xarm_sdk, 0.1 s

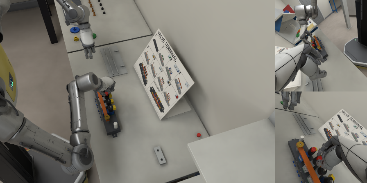R 508 23 110, -1 1 -100, 87 50 0, 11, tips 16 36 134, 26 62 136, 6 64 135, -11 46 60. L 475 299 143, 0 0 -100, 0 100 0, 29, tips 15 -28 134, 26 -73 136, 6 -73 136, -11 -43 71. Base. Camera 380 -796 1221, 21 56 -80, 95 -32 2
right.set_servo_cartesian([508.4, 22.8, 109.7, -179.9, -0.4, 120.1])
right.set_gripper_position(94)
right.move_thumb(16.1, 35.6, 134.0)
right.move_index(26.2, 62.2, 135.6)
right.move_middle(6.4, 64.2, 135.1)
right.move_ring(-11.0, 46.3, 60.1)
left.set_servo_cartesian([475.5, 299.4, 143.2, -179.9, 0.3, -179.8])
left.set_gripper_position(235)
left.move_thumb(14.8, -28.0, 134.5)
left.move_index(25.8, -73.0, 135.9)
left.move_middle(6.5, -72.7, 136.0)
left.move_ring(-10.6, -43.2, 71.1)
base.move(0.0, 0.0, 0.0)

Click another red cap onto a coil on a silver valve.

right.set_servo_cartesian([508.9, 22.7, 107.2, -179.9, -0.4, 120.1])
right.set_gripper_position(0)
right.move_thumb(14.1, 48.6, 130.0)
right.move_index(23.8, 54.1, 132.9)
right.move_middle(6.8, 58.6, 133.0)
right.move_ring(-11.0, 46.0, 59.8)
left.move_thumb(15.0, -28.1, 134.5)
left.move_ring(-10.6, -43.7, 70.5)
